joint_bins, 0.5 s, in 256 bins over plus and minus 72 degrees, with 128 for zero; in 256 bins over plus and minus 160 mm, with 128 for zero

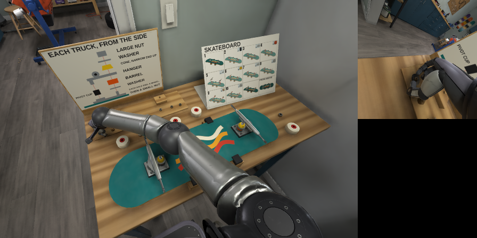R joints 71 -2 95 42 -120 -44 21, 635 120 14, 0 0 -100, 87 50 0, 12, tips 14 21 91, 15 54 92, 5 37 62, -8 34 55. Torso joints 788. Base. Head -25 52. Camera 120 -32 634, 56 -26 -79, -42 -91 0

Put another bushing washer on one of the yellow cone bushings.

132 131 128 135 129 123 131 0 128 130 127 128 126 127 128 128 126 128 128 127 128 128 128 128 128 128
